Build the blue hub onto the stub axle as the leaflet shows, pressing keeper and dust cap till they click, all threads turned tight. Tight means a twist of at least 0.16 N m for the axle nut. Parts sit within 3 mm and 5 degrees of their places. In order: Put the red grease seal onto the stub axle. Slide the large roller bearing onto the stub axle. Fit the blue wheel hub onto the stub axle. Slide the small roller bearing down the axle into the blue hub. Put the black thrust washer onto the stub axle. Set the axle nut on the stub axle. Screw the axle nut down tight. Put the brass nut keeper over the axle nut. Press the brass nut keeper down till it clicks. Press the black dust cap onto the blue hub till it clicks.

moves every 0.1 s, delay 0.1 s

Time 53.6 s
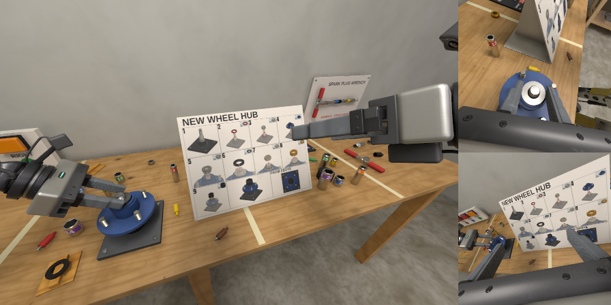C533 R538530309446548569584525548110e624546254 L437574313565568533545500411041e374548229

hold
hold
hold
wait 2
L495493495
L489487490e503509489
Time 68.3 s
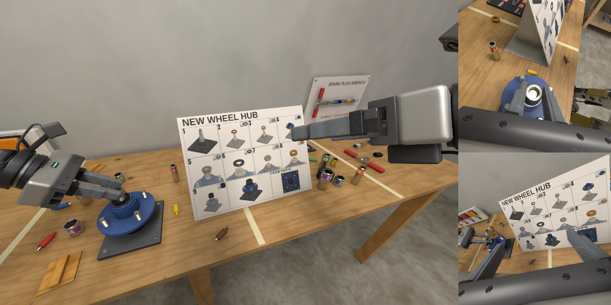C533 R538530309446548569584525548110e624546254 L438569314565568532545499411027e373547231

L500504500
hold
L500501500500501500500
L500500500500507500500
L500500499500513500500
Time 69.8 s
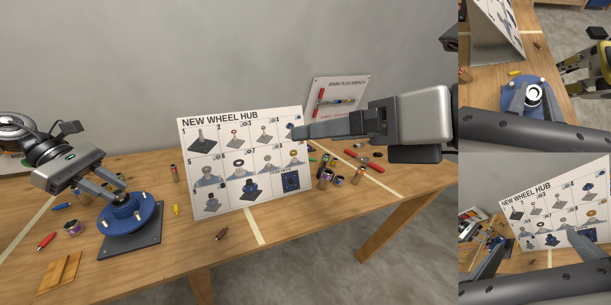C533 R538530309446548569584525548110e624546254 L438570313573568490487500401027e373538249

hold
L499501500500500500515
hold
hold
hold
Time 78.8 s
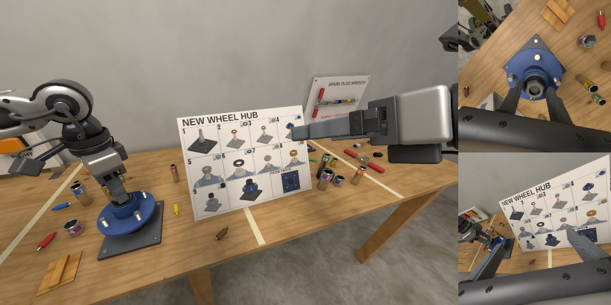C533 R538530309446548569584525548110e624546254 L436572313500600500421500562042e380527269

L500500500500468500500
L500500499500452500500e500496498
L500500499500447500500
L500499500500447500500
L500500501500447500500
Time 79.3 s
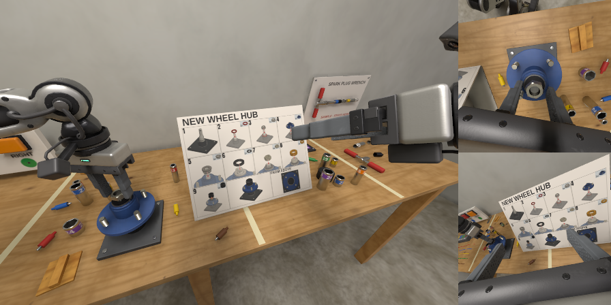C533 R538530309446548569584525548110e624546254 L436572313500600499400500497042e380526269

L500500500500447500500
L500500500500447501500
L500500500500446501500e499498499
L500500500500446500500
L500500500500447500500
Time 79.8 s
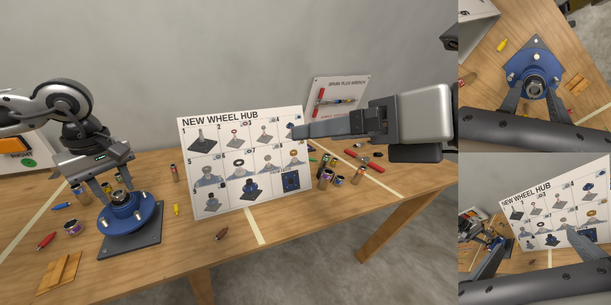C533 R538530309446548569584525548110e624546254 L436572313500600499455499411042e380526269

L500500500500447500500
L500500500500447501500e500498500
L500500500500447501500
L500500500500447500500
L500500500501446500500e500497498
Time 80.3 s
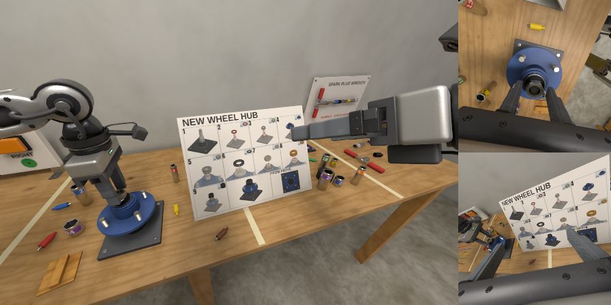C533 R538530309446548569584525548110e624546254 L436572313500600499539499408042e380526269

L500500500500446501500
L500500500500447501500
L500500500500447500500
L500500500500447500500
L500500500500447500500
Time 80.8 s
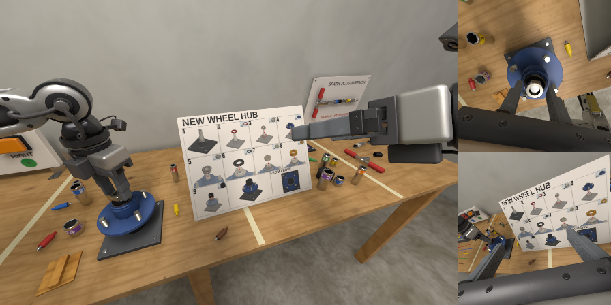C533 R538530309446548569584525548110e624546254 L436572313500600499598500482042e380525268

L500500500500447501500e500496499
L500500500500446501500
L500500500500446501500
L500500500500447500500
L500500500500447500500
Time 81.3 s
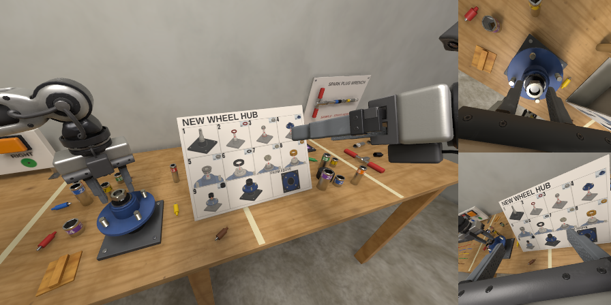C533 R538530309446548569584525548110e624546254 L436572313500600499570501571042e380524268

L500500500500454500500e500497499
L500500500500466500500
L500500500500480500500
L500501500500491500500
L500500500
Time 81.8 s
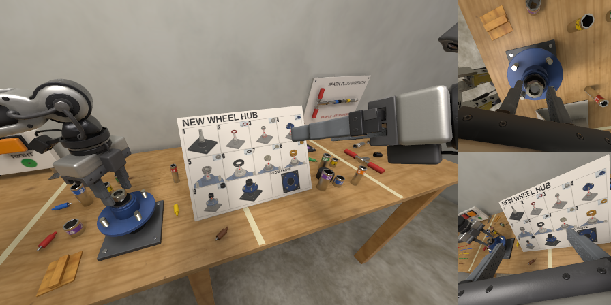C533 R538530309446548569584525548110e624546254 L436572313500600499515501599042e380524268

hold
L500500500500501500482
L500500500
hold
L500500500500500500495
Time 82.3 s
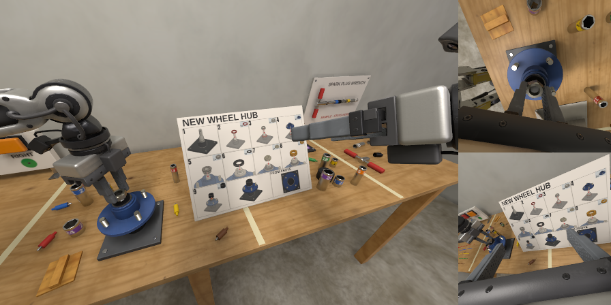C533 R538530309446548569584525548110e624546254 L436572313500600499514501599028e380524268

L500500500500512500500
L500500500500533500500
L500500500500549500500
L500500500500554500500
L500500500500555500500e500500500
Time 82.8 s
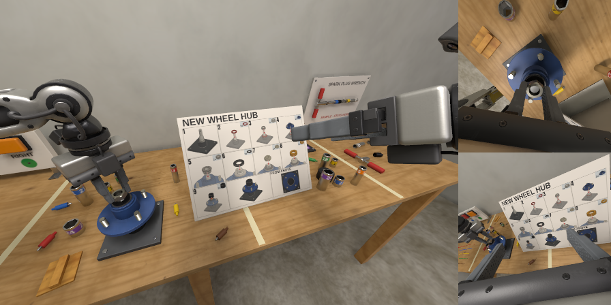C533 R538530309446548569584525548110e624546254 L436572313500600499561501579027e380524268

L500500500500555500500
L500500500500555500500
L500500500500555499500e500499499
L500500500500555499500
L500500500500555500500
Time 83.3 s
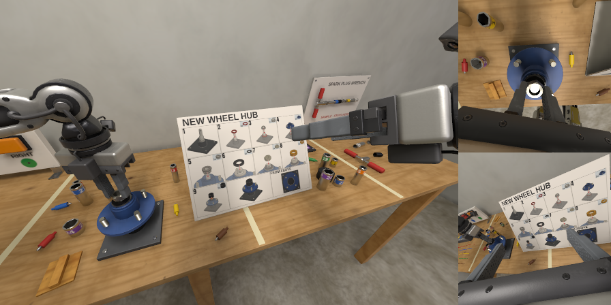C533 R538530309446548569584525548110e624546254 L436572313500600500600500491027e380524268

L500500500499555500500
L500500500499555499500
L500500500500555499500
L500500500500555499500e500499499
L500500500499555499500
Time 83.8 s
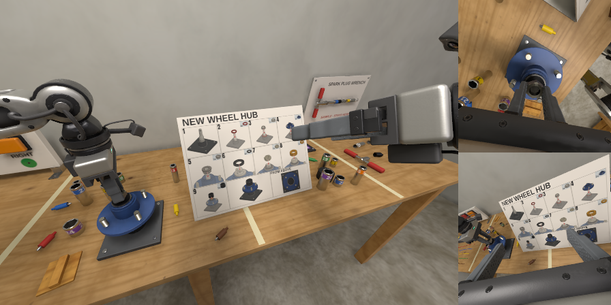C533 R538530309446548569584525548110e624546254 L436572313500600500546500411027e380526269

L500500500500555499500
L500500500500555500500
L500500500499555500500
L500500500499555500500e500500501
L500500500500555500500
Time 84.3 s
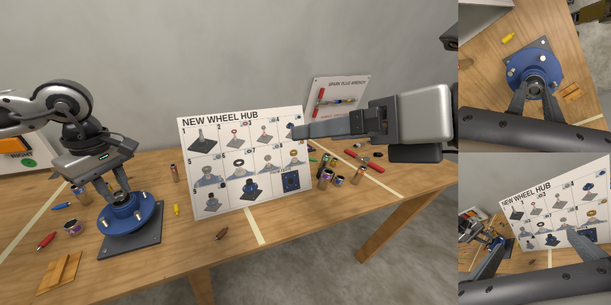C533 R538530309446548569584525548110e624546254 L436572313500600500449500414027e380526269

L500500500500556500500
L500500500499556500500e500498500
L500500500499555499500
L500500500500555499500
L500500500500555500500
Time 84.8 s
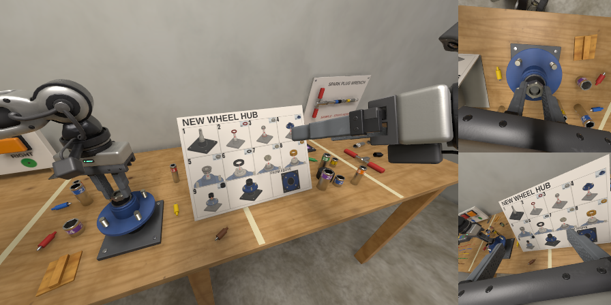C533 R538530309446548569584525548110e624546254 L436572313500600500400500508027e380526269

L500500500500555500500
L500500500500543499500
L500500500500522500500
hold
hold
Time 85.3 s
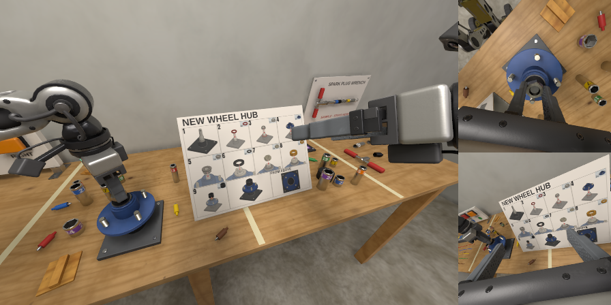C533 R538530309446548569584525548110e624546254 L436572313500600500422500562027e380527269

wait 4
L500501500
hold
hold
L500501500500500500515
hold
hold
L500500500
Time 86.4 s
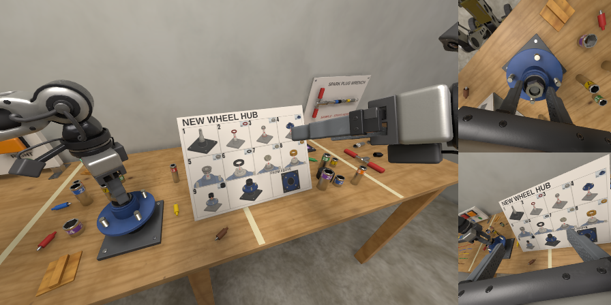C533 R538530309446548569584525548110e624546254 L436573313500600500422500562042e380527269

L500500500500488500500e500496499
L500500500500467500500
L500499500500452500500
L500500500500448500500
L500500500500447500500
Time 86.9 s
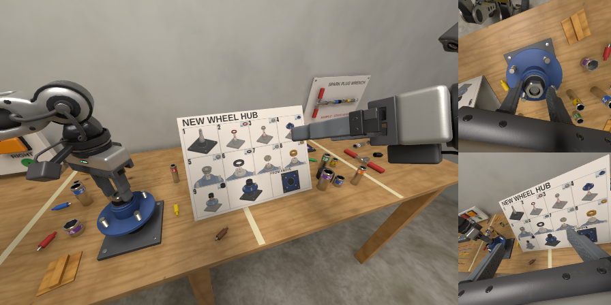C533 R538530309446548569584525548110e624546254 L436573313500600500401500517042e380527269

L500500500500447500500
L500500500500447500500e500495498
L500500500500446500500
L500499500500446500500
L500500500500447500500
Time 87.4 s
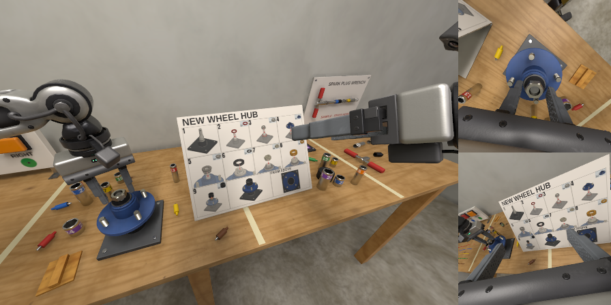C533 R538530309446548569584525548110e624546254 L436572313500600499431500428042e380525268

L500500500500447501500
L500500500500447501500
L500500500500447500500
L500500500500447500500e500497499
L500500500500446500500
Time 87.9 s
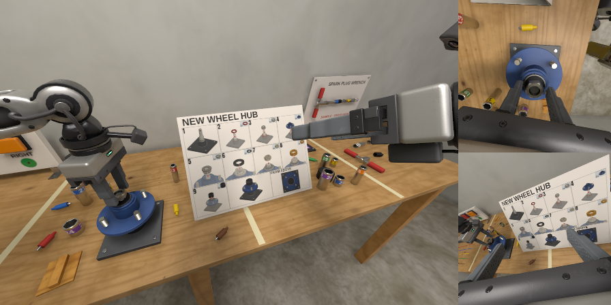C533 R538530309446548569584525548110e624546254 L436572313500600499521499402042e380526269

L500500500500446501500
L500500500500447501500
L500500500500447501500
L500500500501447500500e500497498
L500500500501447500500
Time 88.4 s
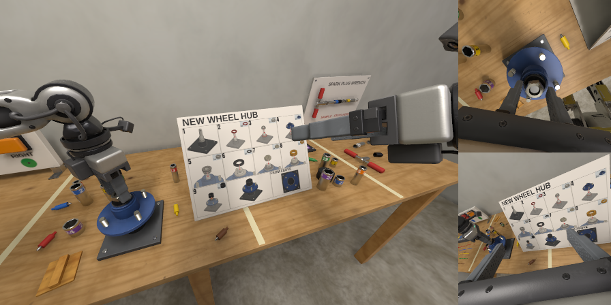C533 R538530309446548569584525548110e624546254 L436573313500600499593500463042e380525269

L500500500500447500500
L500501500499446500500
L500500500500446501500
L500499500500447501500
L500500500500447500500e500497499
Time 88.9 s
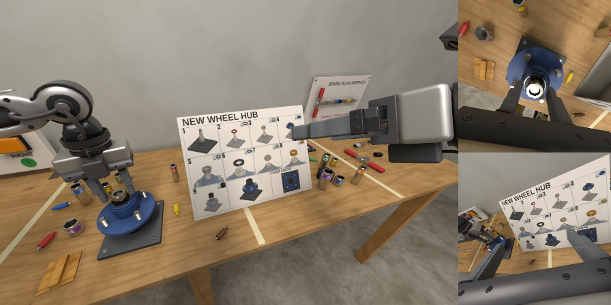C533 R538530309446548569584525548110e624546254 L436572313500600500583501556042e380525268

L500500500500447500500
L500500500500454500500
L500500500500466500500
L500500500500480500500
L500500500500491501500
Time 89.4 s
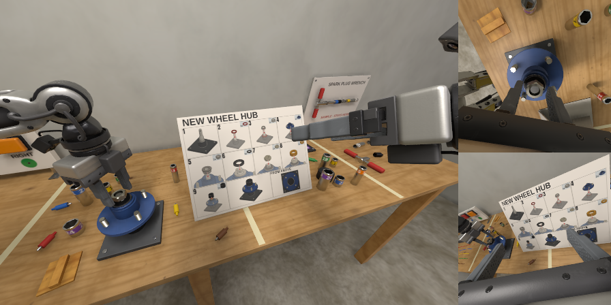C533 R538530309446548569584525548110e624546254 L436573313500600500516500599042e380524268

hold
hold
L500500500500501500482
hold
hold
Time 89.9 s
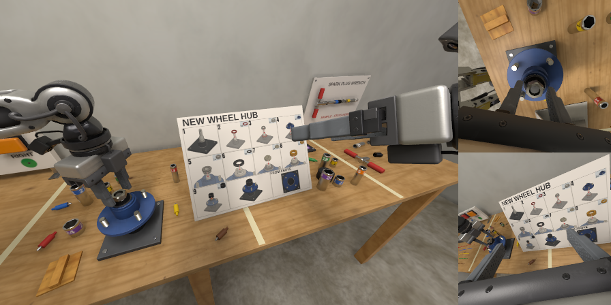C533 R538530309446548569584525548110e624546254 L436573313499600500514501599029e380524268

L500500500500500499495
L500500500500512499500
L500500500500533500500
L500500500500549500500e500497499
L500500500500554500500
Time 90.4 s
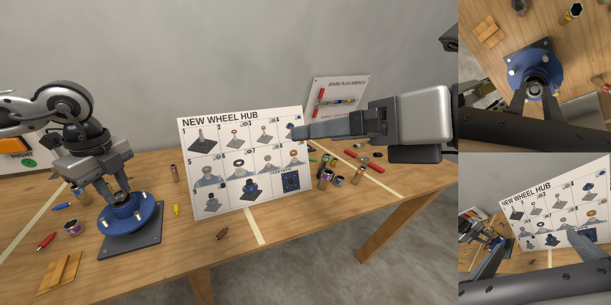C533 R538530309446548569584525548110e624546254 L436573313500600500553500585027e380524268

L500500500500555500500
L500500500500555499500
L500500500500555499500
L500500500500555500500
L500500500500555500500e500500500
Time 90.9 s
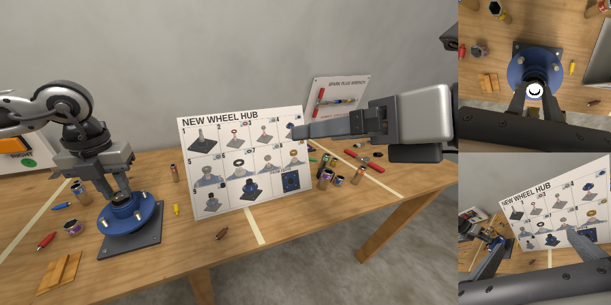C533 R538530309446548569584525548110e624546254 L436573313500600500599500511027e380525268

L500500500499555499500
L500500500499555499500
L500500500500555500500
L500500500500555499500e500499499
L500500500500555499500
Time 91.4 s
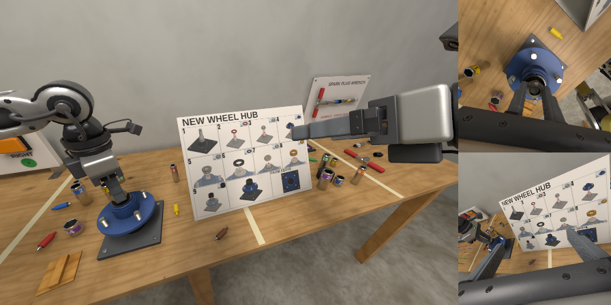C533 R538530309446548569584525548110e624546254 L436573313499600500562500422027e380526269

L500500500500555499500
L500500500499555500500
L500500500500555500500
L500500500500555499500e500499499
L500500500499555499500
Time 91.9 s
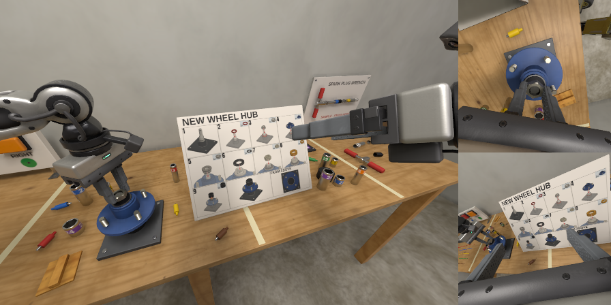C533 R538530309446548569584525548110e624546254 L436573313500600500458500409027e380526269

L500500500499555500500
L500500500499556500500
L500500500500556500500
L500500500500555500500e500499500
L500500500499555500500
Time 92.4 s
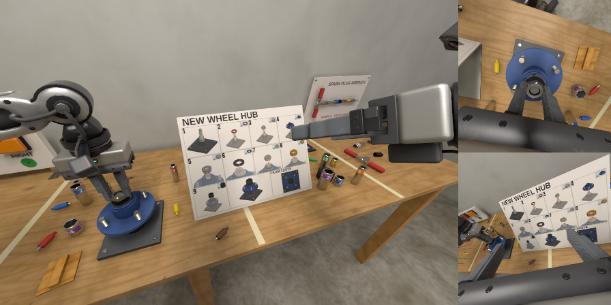C533 R538530309446548569584525548110e624546254 L436573313500600500403500478027e380527269

L500500500500555499500
L500500500499555499500
L500500500499543500500
L500500500500522500500
hold
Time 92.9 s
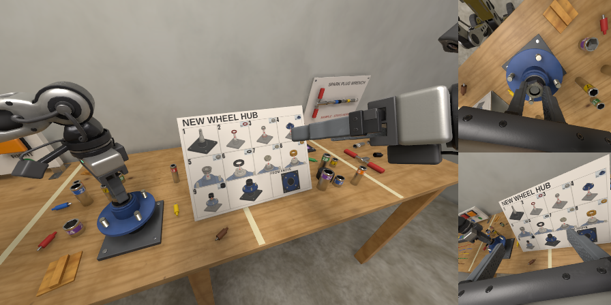C533 R538530309446548569584525548110e624546254 L436573313500600499421500561027e380527269

hold
L500500500500499500515
hold
L500500500500500500500
hold
L500500500500497500500
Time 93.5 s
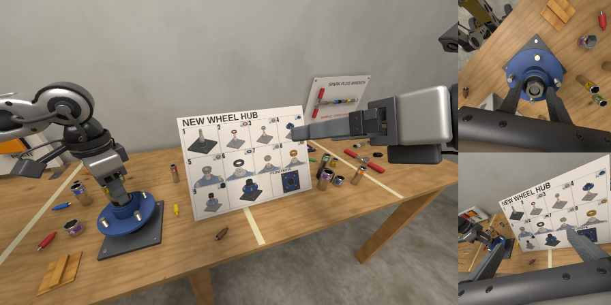C533 R538530309446548569584525548110e624546254 L436573313500600500421500562042e380527269

L500500500500478500500e500497499
L500500500500458500500
L500500500500449500500
L500500500500447500500
L500500500500447500500
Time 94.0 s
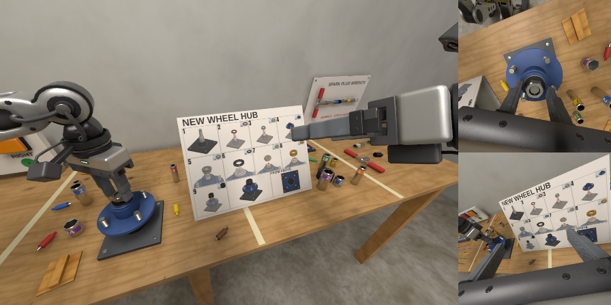C533 R538530309446548569584525548110e624546254 L436573313500600500401500517042e380527269

L500500500500447500500e500497499
L500500500500447500500
L500500500500446500500
L500500499500446501500
L500500500500447501500
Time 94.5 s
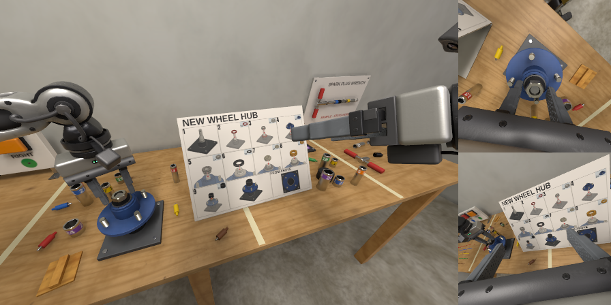C533 R538530309446548569584525548110e624546254 L436573313500600500431500428042e380527269

L500500500500447500500e500495498
L500500500500447500500
L500499500500447500500
L500500500500447500500
L500500500500446501500
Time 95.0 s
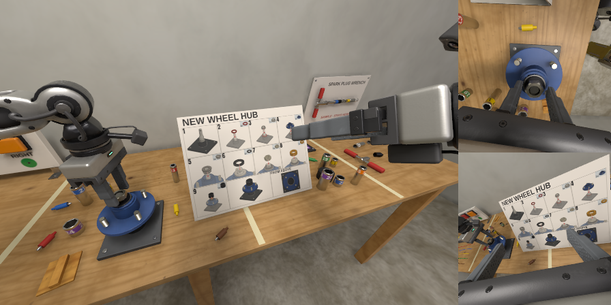C533 R538530309446548569584525548110e624546254 L436573313500600499521499402042e380525268

L500500500500446501500
L500500500500447500500
L500500500500447500500e499498498
L500500500500447501500
L500500500500447501500
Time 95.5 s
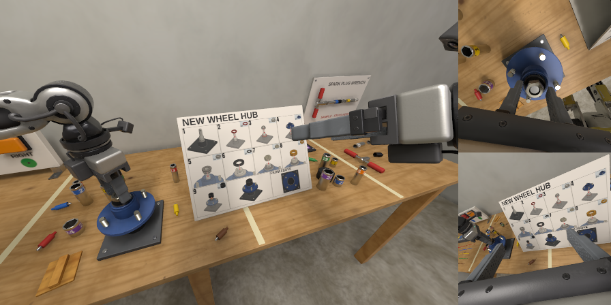C533 R538530309446548569584525548110e624546254 L436573313500600499596500472042e380525268

L500500500500447500500
L500500500500446500500
L500500500500446501500e500495499
L500500500500447501500
L500500500500447500500
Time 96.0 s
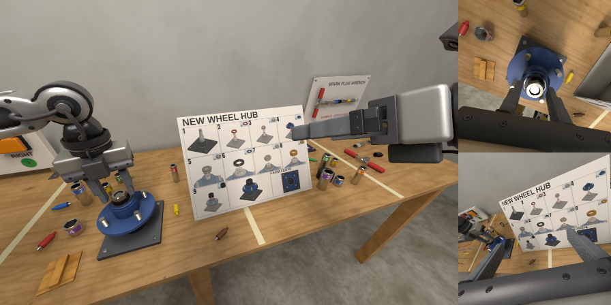C533 R538530309446548569584525548110e624546254 L436573313500600499583501557042e380524268

L500501500500449500500
L500500500500460501500
L500500500500473501500
L500500500500486500500
hold
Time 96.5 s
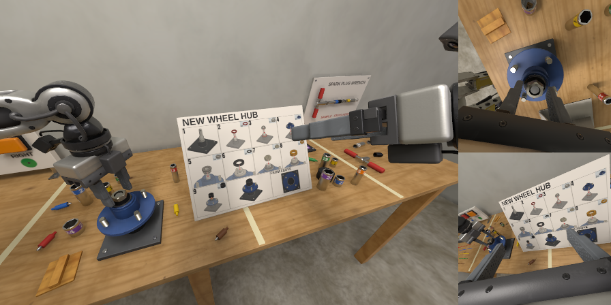C533 R538530309446548569584525548110e624546254 L436573313500600499519501598042e380524268

hold
L500500500500500500482
hold
hold
L500500500500500500495
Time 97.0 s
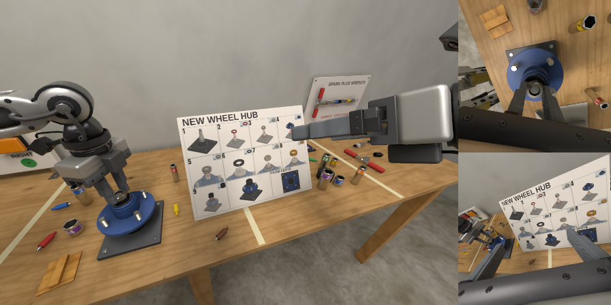C533 R538530309446548569584525548110e624546254 L436573313500600499514501599028e380524268

L500500500500504500500
L500500500500523500500
L500500500500543500500e500499500
L500500500500553499500
L500500500500555499500
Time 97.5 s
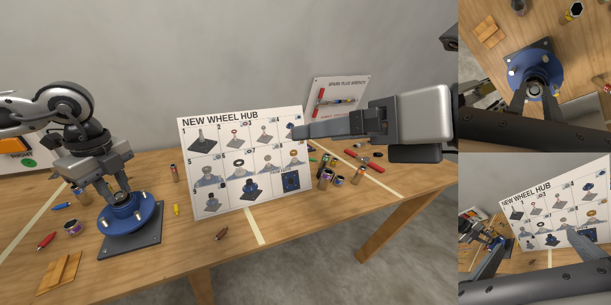C533 R538530309446548569584525548110e624546254 L436573313500600499544501590027e380524268

L500500500500555499500
L500500500500555500500e499500499
L500500500500555500500
L500500500500555499500
L500500500500555499500
